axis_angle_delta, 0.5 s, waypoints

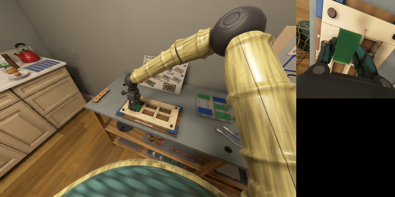R 589 290 56, 0 0 -100, 100 -6 0, 57. Base. Camera 129 26 618, 69 23 -68, 32 -95 0

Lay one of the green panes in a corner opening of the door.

position: 0.0 0.0 -0.7; rotation: 0.00 0.02 -1.00 0.5; gripper: 4.6
base: 0.0 0.0 0.0
